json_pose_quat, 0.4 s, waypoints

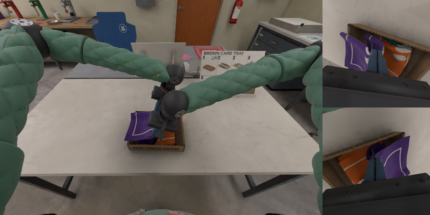R 452 27 119, 7 36 -93, 3 93 36, 3. L 600 21 121, -4 36 -93, -3 -93 -36, 2. Base. Head 0 45. Camera 145 -1 593, 70 0 -71, 0 -100 0
{"right": {"position": [0.452, 0.027, 0.119], "rotation": [0.032, 0.023, 0.982, 0.184], "gripper": 0.003}, "left": {"position": [0.600, 0.021, 0.121], "rotation": [0.183, -0.983, 0.009, 0.023], "gripper": 0.002}, "base": [0.000, 0.000, 0.000], "head": [-0.001, 0.783]}

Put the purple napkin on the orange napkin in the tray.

{"right": {"position": [0.452, -0.028, 0.070], "rotation": [0.031, 0.024, 0.983, 0.182], "gripper": 0.005}, "left": {"position": [0.599, -0.033, 0.071], "rotation": [0.182, -0.983, 0.010, 0.022]}, "base": [0.000, 0.000, -0.001], "head": [-0.002, 0.782]}
